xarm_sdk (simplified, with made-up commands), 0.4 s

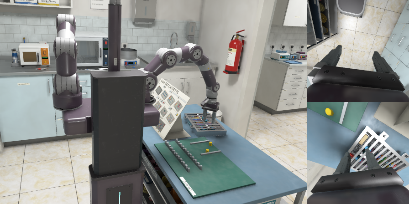R 104 -652 108, -1 -4 -100, 80 59 -3, 46. L 386 148 199, 0 0 -100, 0 100 0, 94. Base. Camera -1125 254 776, 86 -36 -36, -36 -93 7
right.set_servo_cartesian([103.6, -652.0, 108.1, -178.2, 1.8, 126.5])
right.set_gripper_position(413)
left.set_servo_cartesian([385.9, 147.6, 199.2, 179.9, -0.1, 180.0])
left.set_gripper_position(850)
base.move(0.0, 0.0, 0.0)

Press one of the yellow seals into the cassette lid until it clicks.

right.set_servo_cartesian([55.0, -631.4, 107.6, -178.5, 0.7, 143.6])
left.set_servo_cartesian([385.9, 147.6, 199.3, 179.9, -0.1, 180.0])
base.move(0.1, 0.0, 0.0)
